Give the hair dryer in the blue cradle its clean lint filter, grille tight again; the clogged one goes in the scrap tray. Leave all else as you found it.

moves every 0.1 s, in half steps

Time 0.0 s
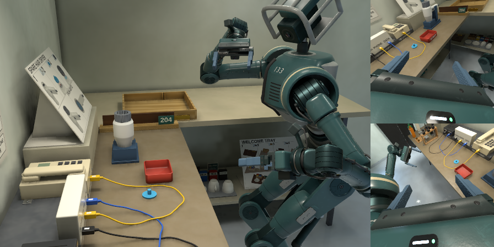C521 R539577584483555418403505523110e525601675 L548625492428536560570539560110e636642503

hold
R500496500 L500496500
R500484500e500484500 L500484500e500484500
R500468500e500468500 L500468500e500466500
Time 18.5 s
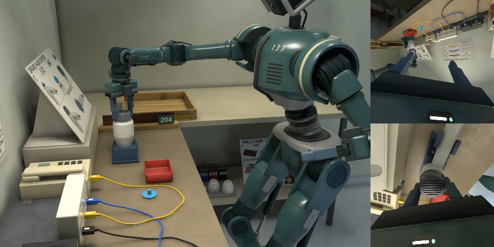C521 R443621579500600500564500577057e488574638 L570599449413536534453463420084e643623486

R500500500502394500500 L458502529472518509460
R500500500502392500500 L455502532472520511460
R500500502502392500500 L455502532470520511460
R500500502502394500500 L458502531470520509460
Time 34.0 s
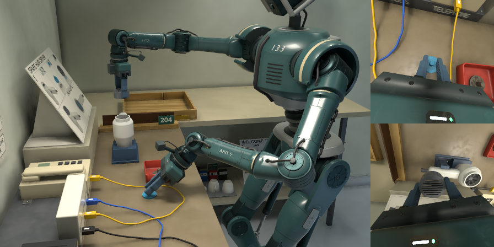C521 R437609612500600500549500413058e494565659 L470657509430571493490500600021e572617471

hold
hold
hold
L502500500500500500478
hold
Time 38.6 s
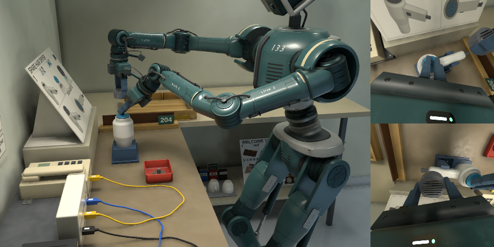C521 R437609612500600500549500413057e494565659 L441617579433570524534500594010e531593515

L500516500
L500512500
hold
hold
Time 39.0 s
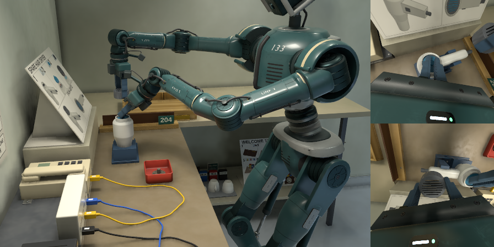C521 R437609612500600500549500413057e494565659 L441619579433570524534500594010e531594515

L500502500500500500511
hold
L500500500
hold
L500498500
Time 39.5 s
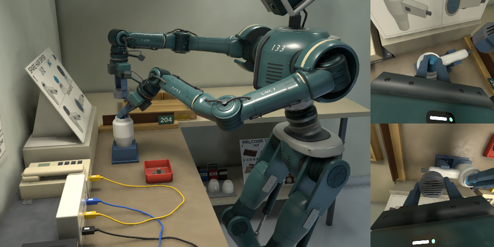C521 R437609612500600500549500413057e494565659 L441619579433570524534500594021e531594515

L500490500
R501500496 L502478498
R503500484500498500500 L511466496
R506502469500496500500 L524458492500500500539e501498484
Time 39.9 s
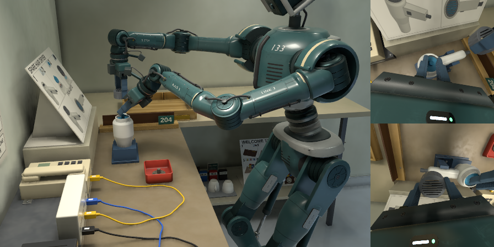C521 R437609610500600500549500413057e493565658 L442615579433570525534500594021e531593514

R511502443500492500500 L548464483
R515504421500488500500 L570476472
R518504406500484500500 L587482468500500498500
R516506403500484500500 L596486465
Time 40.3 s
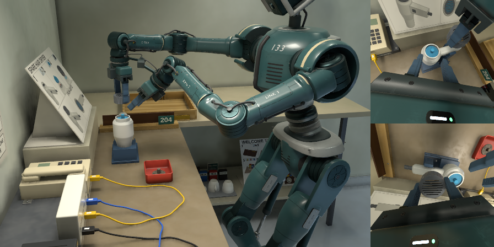C521 R440610597500600500555500416057e490565649 L453609574433570524534500594046e534597504

R514510415500488502500 L598488463
R513518431498490502500 L598488463
R508526459498494500500 L596488467e529522453
R503530482500496500500 L587490469e528518460
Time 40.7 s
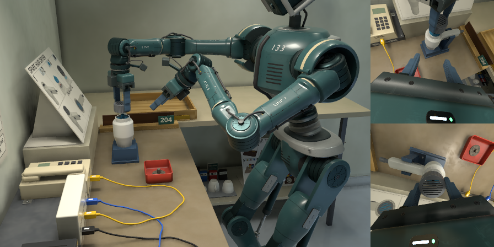C521 R443614580500600500562500422058e488566639 L477605566433570524534500594060e540601492

R501526496 L566494476e520512471
R500518498 L544494484e514506482
L522498492
R498502500 L506500499
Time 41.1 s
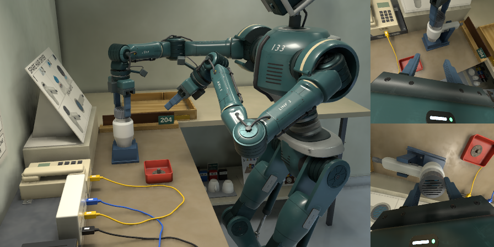C521 R443618579500600500563500422057e488568639 L487604562433570524534500594060e544603487

hold
R500500500
hold
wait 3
R500502502
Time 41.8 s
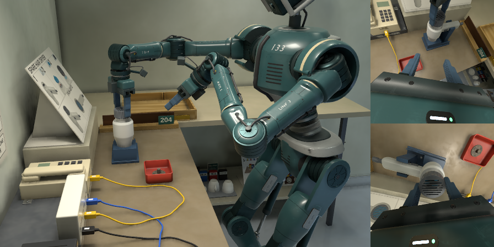C521 R443618579500600500563500422057e488568638 L487604562433571524534500594060e544603487

R500504502
R500508500
R500508500
R500508500
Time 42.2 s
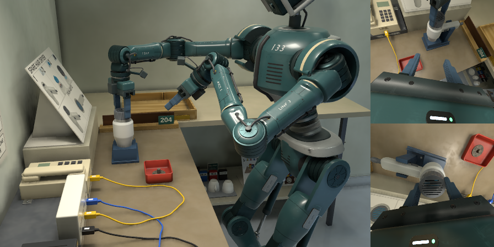C521 R443620580500600500563500422057e488569639 L487604562433571524534500594060e544603487

hold
hold
hold
R500504500
R500508500500508500500
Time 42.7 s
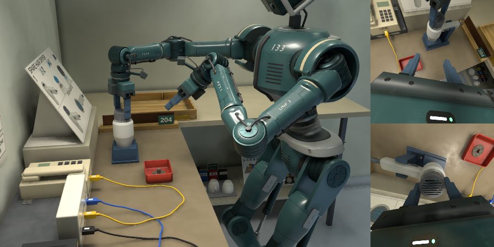C521 R443620580500600500563500422057e488569639 L487604562433571524534500594060e544603487

R500508500500546500500
R500506500500586500500
R500506500498606500500
R500506500498610500500
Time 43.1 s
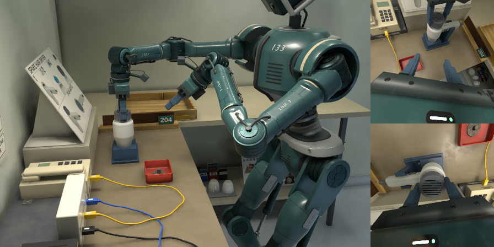C521 R443621580500600500516500401058e488570639 L487604562433571524534500594060e544603487

R500506500498612500500
R500506500500612500500e500500500
R500506500500610500500
R500506500498610500500
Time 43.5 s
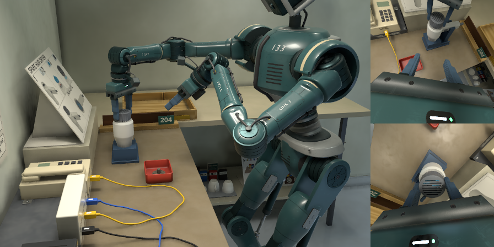C521 R443621580500600500439500420058e488570638 L487604562433571524534500594060e544603487

R500506500498610500500
R500506500500612500500
R500506500500612500500
R500506500500610500500
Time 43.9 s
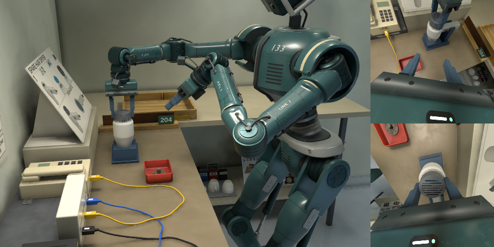C521 R443621580500600500402500479058e488571638 L487604562433571524534500594060e544603487

R500506500500610500500
R500506500500612500500
R500506500500612500500
R500506500500610500500
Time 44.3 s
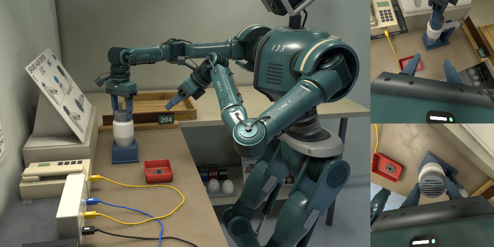C521 R443621580501600500424500565058e488571638 L487604562433571524534500594060e544603487

R500506500500612500500
R500506500500612500500
R500506500500610500500
R500506500500610500500
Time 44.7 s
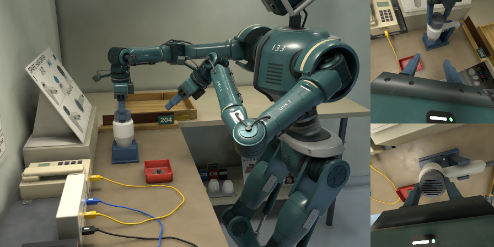C521 R443621580500600500495500600058e488572638 L487604562433571524534500594060e544603487

R500506500500612500500
R500506500500612500500
R500506500500612500500
R500506500500610500500
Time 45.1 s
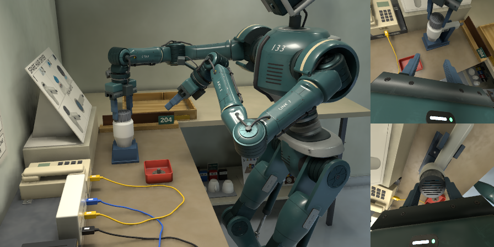C521 R443621580500600500569500573058e488574638 L487604562433571524534500594060e544603487

R500506500500612500500e500502500
R500506500500612500500
R500506500500612500500
R500506500500604500512
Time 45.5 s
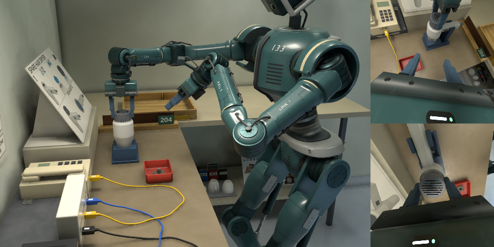C521 R443621580500600500600500499058e488574638 L487604562433571524534500594060e544603487

R500506500500564500500
R500502500500524500500
hold
R500500500500492500500
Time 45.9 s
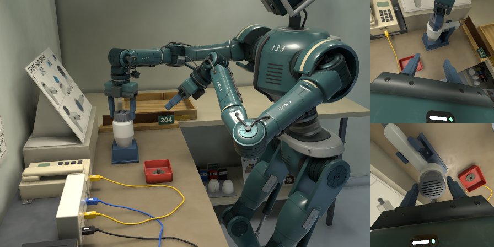C521 R443622580500600500596500471070e489575638 L487604562433571524534500594060e543603487

R500500500500454500500
R500500500500414500500
R500500500500394500500
R500500500500390500500
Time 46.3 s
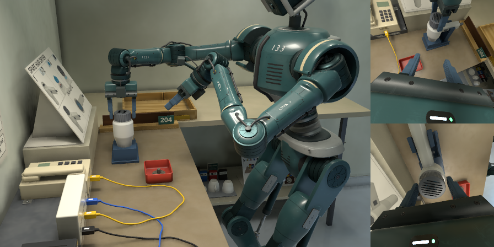C521 R443622580500600500597500523070e489574638 L487604562433571524534500594060e543603487

R500498500500390500500
R500498500502390500500
R500500500502388502500
R500500498500388500500
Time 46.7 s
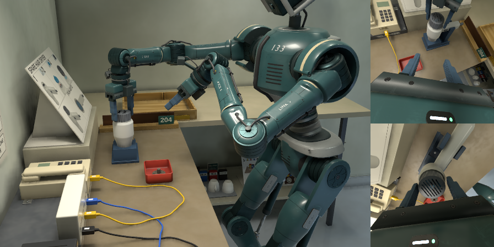C521 R443622580500600500559500581070e488573638 L487604562433571524534500594060e543603487

R500500500500388500500
R500500500500388500500
R500500500502390500500
R500500500502390500500
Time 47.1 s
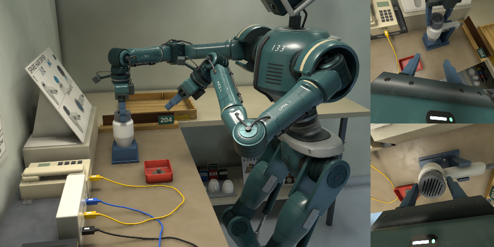C521 R443622580500600500480500598070e488572638 L487604562433571524534500594060e543603487

R500500500500390500500
R500500500500390500500
R500500500500390500500
R500500500500388500500
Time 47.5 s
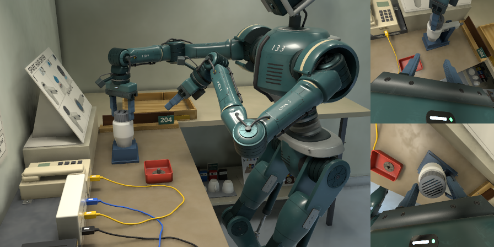C521 R443622580500600500410500544070e488571638 L487604562433571524534500594060e543603487

R500500500500390500500
R500500500500390500500
R500500500502390500500
R500500502502390502500
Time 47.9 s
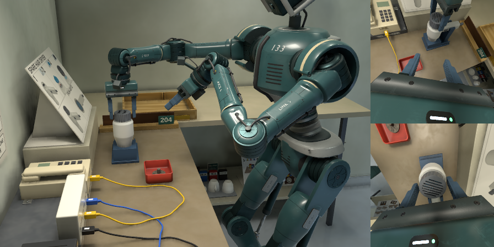C521 R443622580500600500406500465070e488571638 L487604562433571524534500594060e544603487

R500500500500388500500
R500498500500396500500
R500498500500434500500
R500500500
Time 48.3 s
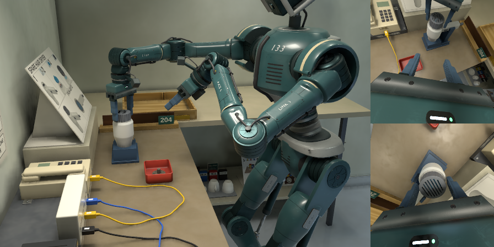C521 R443621580500600500448500415070e488570639 L487604562433571524534500594060e543603487

hold
R500500500500500500482
R500500500
hold
hold
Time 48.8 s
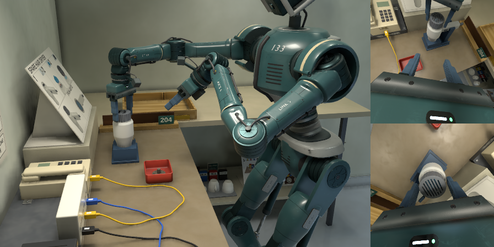C521 R443622580500600500452500412070e488570639 L487604562433571524534500594060e544603487

hold
hold
hold
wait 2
R500500500500500500490
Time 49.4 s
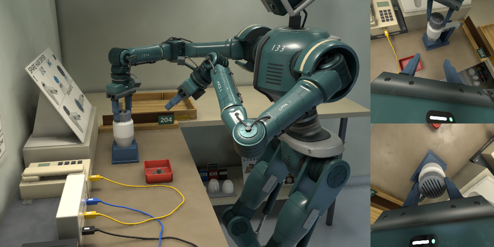C521 R443622580500600500452500412058e488570639 L487604562433571524534500594060e544603487

hold
hold
hold
hold
R500500500500546500500
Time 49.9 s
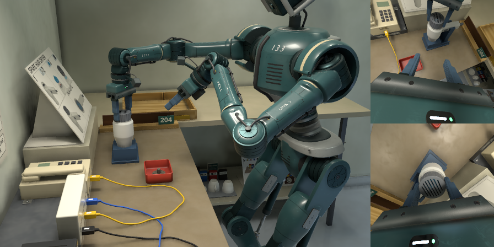C521 R443622580500600500449500414058e488570639 L487604562433571524534500594060e544603487

R500500500500592500500
R500500500500612500500
R500500500500612500500
R500500500498612500500
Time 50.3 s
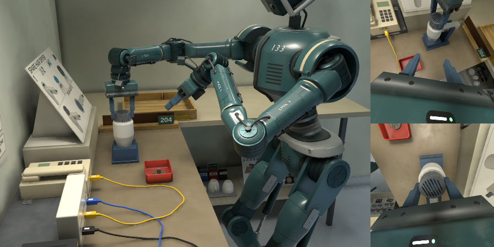C521 R443622580500600500402500479058e488571638 L487604562433571524534500594060e543603487

R500500500498612500500
R500500500498610500500
R500500500498612500500
R500500500498612500500
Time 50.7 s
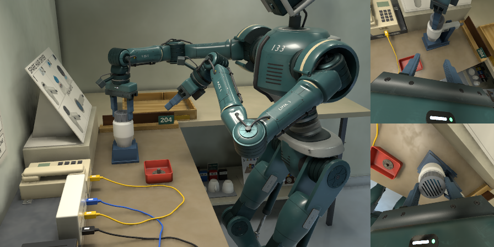C521 R443622580500600500412500548058e488572638 L487604562433571524534500594060e544603487

R500500500498612500500
R500500500500612500500
R500500500500614500500
R500500500498612502500
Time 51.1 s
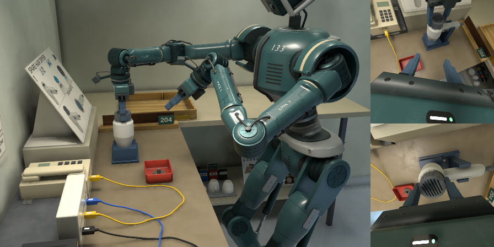C521 R443622580501600500487500599058e488573638 L487604562433571524534500594060e543603487

R500500500498612502500
R500500500500612500500
R500500498500612500500e500496500
R500500498500612500500
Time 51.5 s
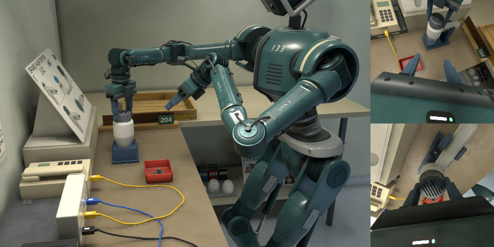C521 R443622580500600500564500577058e488573638 L487604562433571524534500594060e543603487

R500500500500610500500
R500500500500598500500
R500500500500582500500
R500500500500570502500
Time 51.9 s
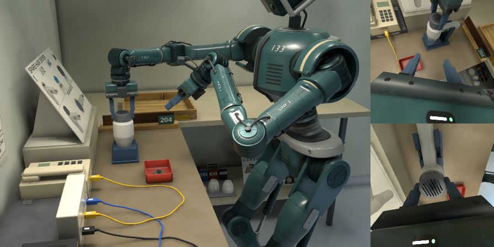C521 R443622579500600500598500521058e488574638 L487604562433571524534500594060e543603487

R500500500500558502500
R500500502500542500500
hold
hold
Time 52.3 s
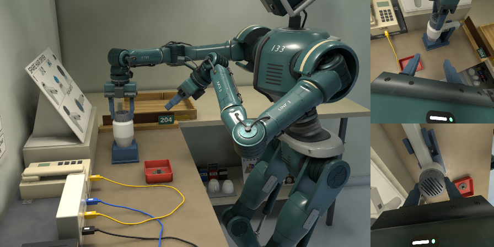C521 R442622579500600499600500502058e488574638 L487604562433571524534500594060e543603487

hold
hold
R501500504500508500518
hold
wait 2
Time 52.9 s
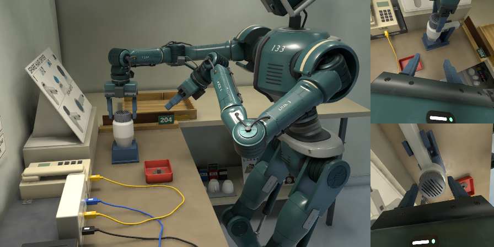C521 R443622580500600499600500499074e489574638 L487604562433571524534500594060e543603487

hold
hold
R500494500
R500484500
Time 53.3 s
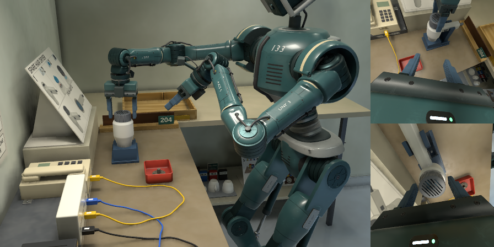C521 R443622580500600500600500498076e489574638 L487604562433571524534500594060e543603487

R502466500502498502500
R504450501
R507444503499494506500
R513450507498488512500
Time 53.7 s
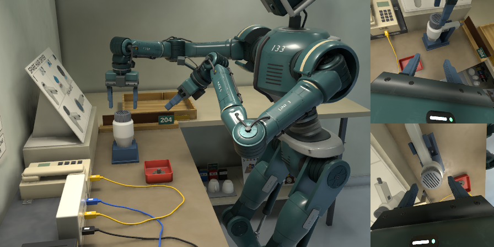C521 R443612580498600500600502500076e488570639 L487604562433571524534500594060e543603487

R521460510496482520500
R526470513498478524500
R528476513497476526500
R530476512497474528500
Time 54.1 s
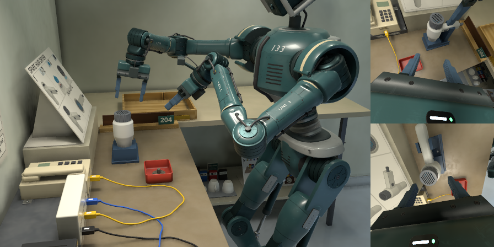C521 R449604582478598495596522518076e491568650 L487604562433571524534500594060e543603487

R530474512497474528500
R530474512497474526500
R528474511497476526500
R529476509495476526500
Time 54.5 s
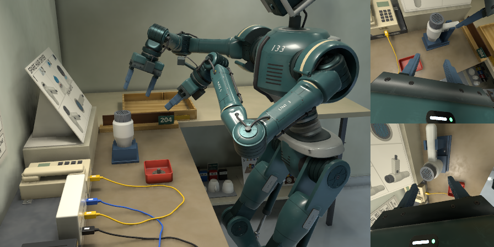C521 R456599585461591487584541534076e495568661 L487604562433571524534500594060e543603487

R525480509496480522500
R517486507499486514500
R507492503499492508500
R502496500
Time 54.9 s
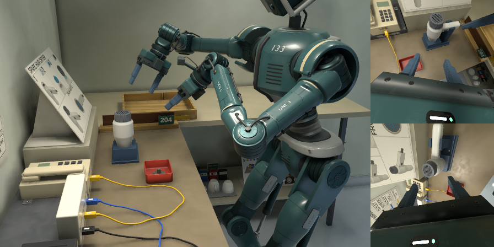C521 R459596586453587481577550541076e498568667 L487604562433571524534500594060e543603487

R500500500500500500500
hold
hold
hold
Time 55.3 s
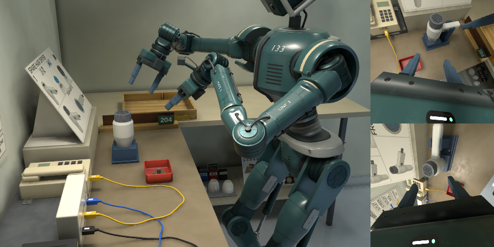C521 R459596586453587481576550541076e498568667 L487604562433571524534500594060e543603487

hold
hold
hold
hold
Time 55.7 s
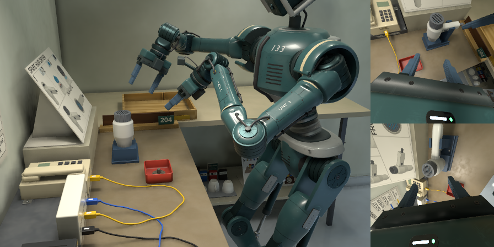C521 R459596586453587481577550541076e498568667 L487604562433571524534500594060e543603487

hold
hold
hold
hold
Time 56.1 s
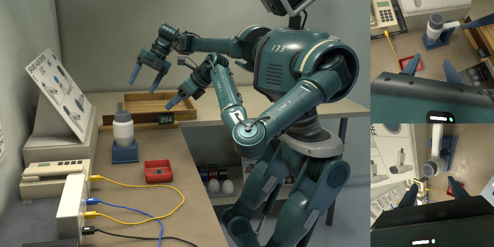C521 R459596586453587481577550541076e498568667 L487604562433571524534500594060e543603487

done
